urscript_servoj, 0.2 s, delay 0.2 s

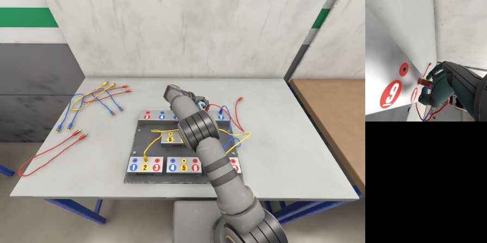R joints -33 58 -18 63 -43 73 55, 574 39 59, -35 -61 -71, 86 -51 1, 11, tips 10 25 89, 14 60 92, 6 37 53. Torso joints 523. Base. Head 0 50. Camera 17 159 651, 64 0 -77, 0 -100 0
servoj([-0.5676, 1.0080, -0.3175, 1.0942, -0.7456, 1.2755, 0.9512])
rq_move(222)
set_thumb([0.010, 0.025, 0.089])
set_index([0.014, 0.060, 0.092])
set_middle([0.006, 0.037, 0.053])
set_torso([0.523])
set_base([0.000, 0.000, 0.0000])
set_head([0.0008, 0.8731])

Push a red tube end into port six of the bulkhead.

servoj([-0.5660, 1.0119, -0.3160, 1.0780, -0.7431, 1.2849, 0.9427])
rq_move(198)
set_thumb([0.013, 0.017, 0.090])
set_index([0.014, 0.061, 0.092])
set_middle([0.005, 0.037, 0.062])
set_base([0.000, 0.000, -0.0001])
